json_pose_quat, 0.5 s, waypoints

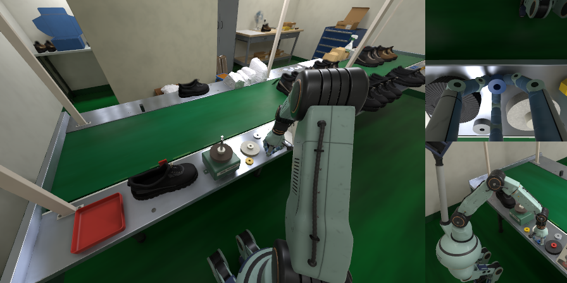R 347 -369 15, 1 -1 -100, 52 86 0, 24, tips 0 -20 146, 20 11 146, -16 9 146. Base. Camera 51 169 618, 62 -35 -70, -50 -87 0
{"arm": {"position": [0.347, -0.369, 0.015], "rotation": [0.004, 0.269, 0.963, -0.002], "gripper": 0.024, "thumb": [0.000, -0.020, 0.146], "index": [0.020, 0.011, 0.146], "middle": [-0.016, 0.009, 0.146]}, "base": [0.000, 0.000, 0.000]}

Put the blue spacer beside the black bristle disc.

{"arm": {"position": [0.348, -0.367, 0.036], "rotation": [0.021, 0.269, 0.963, -0.008], "gripper": 0.037, "thumb": [0.000, -0.028, 0.146], "index": [0.027, 0.015, 0.146], "middle": [-0.025, 0.014, 0.146]}}
